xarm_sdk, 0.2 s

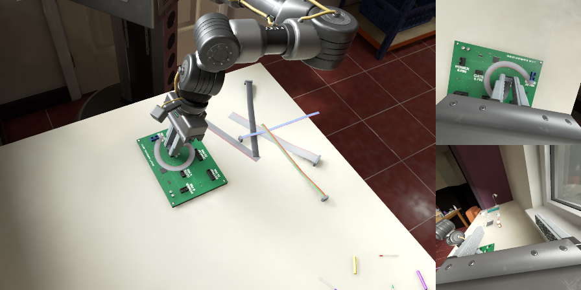R 495 55 346, 66 75 -7, 74 -67 -6, 110. L 423 376 36, 24 -19 -95, -62 -78 0, 17. Camera 888 606 745, -58 -15 -80, -38 92 10
right.set_servo_cartesian([495.3, 54.9, 345.5, -137.5, -84.6, 5.8])
right.set_gripper_position(850)
left.set_servo_cartesian([423.3, 376.4, 35.9, -179.9, -18.0, -38.4])
left.set_gripper_position(128)

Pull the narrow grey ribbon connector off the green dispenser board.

right.set_servo_cartesian([495.5, 55.2, 345.3, -137.4, -84.6, 5.7])
left.set_servo_cartesian([423.5, 376.5, 37.2, -179.9, -18.0, -38.4])
left.set_gripper_position(0)
